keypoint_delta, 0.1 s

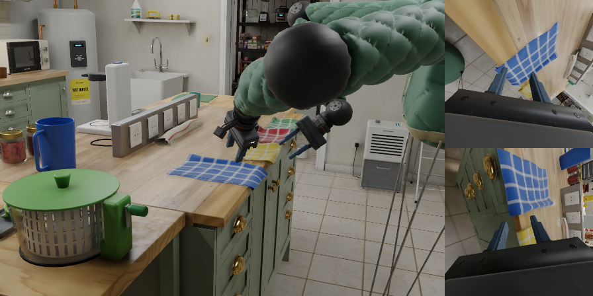R 227 415 1412, -79 61 -4, -61 -77 20, 47. L 43 363 1204, -16 81 56, -44 -57 70, 47. Base. Camera 1400, 1 28 96, 100 -2 0

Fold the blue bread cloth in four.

R505515515497496495499492477 L544515493472492495474498501 B500500500
